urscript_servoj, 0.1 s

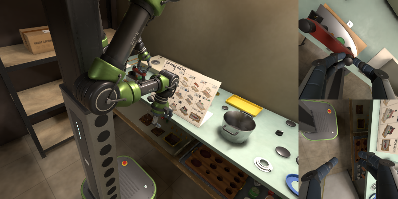R joints -3 -48 130 0 -104 1, 161 -217 164, 31 1 -95, 95 4 31, 49, tips 0 -34 146, 12 32 147, -12 32 147. L joints 18 -2 96 38 -81 108, 470 279 146, -1 0 -100, 61 -79 -1, 15, tips 0 18 144, 12 -14 146, -12 -14 146. Torso joints 839. Base. Camera -364 -641 775, 57 58 -59, 73 -68 4
servoj([-0.0525, -0.8413, 2.2745, 0.0033, -1.8187, 0.0137]) # right
rq_move(155) # right
set_thumb([0.000, -0.034, 0.146]) # right
set_index([0.012, 0.032, 0.147]) # right
set_middle([-0.012, 0.032, 0.147]) # right
servoj([0.3162, -0.0391, 1.6768, 0.6571, -1.4154, 1.8845]) # left
rq_move(224) # left
set_thumb([0.000, 0.018, 0.144]) # left
set_index([0.012, -0.014, 0.146]) # left
set_middle([-0.012, -0.014, 0.146]) # left
set_torso([0.839])
set_base([0.000, 0.000, 0.0000])

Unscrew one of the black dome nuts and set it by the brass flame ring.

set_index([0.012, 0.033, 0.147]) # right
set_middle([-0.012, 0.033, 0.147]) # right
servoj([0.2466, -0.1271, 1.7679, 0.4080, -1.0704, 2.4742]) # left
rq_move(254) # left
set_thumb([0.000, 0.007, 0.141]) # left
set_index([0.012, -0.005, 0.143]) # left
set_middle([-0.012, -0.005, 0.143]) # left
set_base([0.000, 0.000, 0.0001])
